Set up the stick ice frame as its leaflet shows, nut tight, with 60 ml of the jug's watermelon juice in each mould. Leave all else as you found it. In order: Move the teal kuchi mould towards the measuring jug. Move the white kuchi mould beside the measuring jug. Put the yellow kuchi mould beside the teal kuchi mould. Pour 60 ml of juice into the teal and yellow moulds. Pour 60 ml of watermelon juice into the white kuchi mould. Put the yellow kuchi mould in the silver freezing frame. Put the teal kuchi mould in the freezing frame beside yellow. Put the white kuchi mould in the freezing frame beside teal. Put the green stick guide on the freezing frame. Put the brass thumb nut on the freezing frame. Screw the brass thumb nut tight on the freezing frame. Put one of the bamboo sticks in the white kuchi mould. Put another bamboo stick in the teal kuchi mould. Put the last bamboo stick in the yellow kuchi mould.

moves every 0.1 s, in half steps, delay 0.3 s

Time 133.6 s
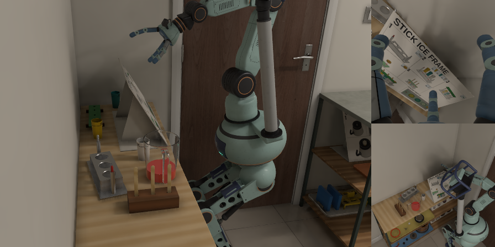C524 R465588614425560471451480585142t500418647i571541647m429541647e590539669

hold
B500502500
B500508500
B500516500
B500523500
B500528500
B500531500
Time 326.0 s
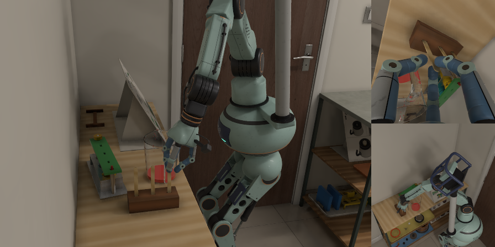C524 R494645493467594493409466478010t500481647i509505646m492504646e535535565

R501498501i495498498m505500499
R501484501i494499497m506500498
R499464501i493499497m507500497
R491442505500506500500i493500497m508501497
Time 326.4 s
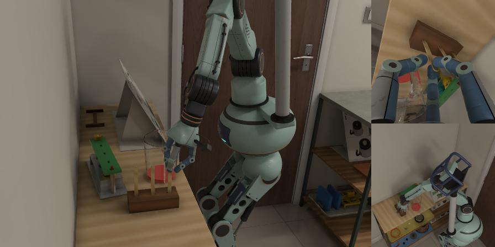C524 R494645493467594493409466478008t500481647i508503646m493503646e535535565

R480430514500516500500
R461430526500530500500
R442434538500544500500
R431444546500552500500
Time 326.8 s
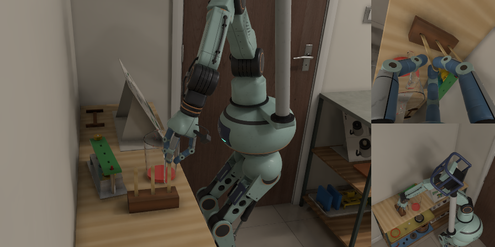C524 R491632496466594495407466486008t500481647i508504646m494504646e536530570

R425454552501552499500
R422468555501552499500
R418480556501552501500
R418492556501550501500
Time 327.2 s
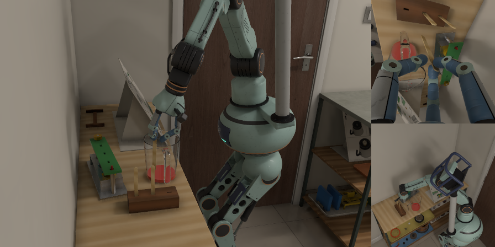C524 R476621507467594508408467521008t500481647i508504646m494504646e532528574

R416498557501550501500
R415500559500550500500
R415500559500550500500
R415500559501550501500
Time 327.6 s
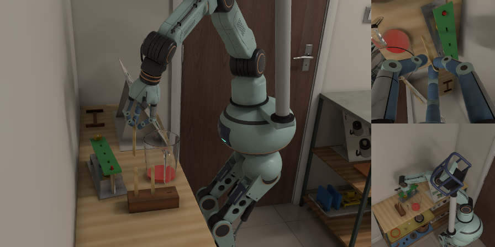C524 R458619519472594520423466554008t500481647i508504646m494504646e524532576

R416502557501548501500
R424502553501546501500
R434504546501540501500
R453512531500526500500
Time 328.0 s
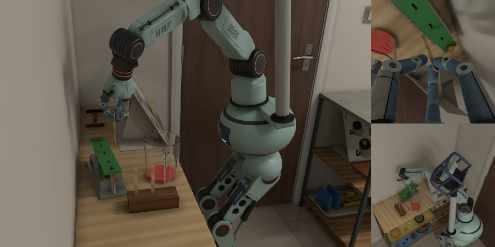C524 R443619531480594527444466576008t500481647i508504646m494504646e513540576

R473518518500514500500
R488514508501506501500
hold
hold
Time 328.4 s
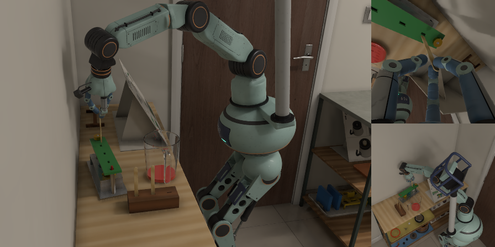C524 R432621539487594531462466586008t500481647i508504646m494504646e505549577

hold
R501504501499498499500
R501508501497498497500
R501512501497498497500
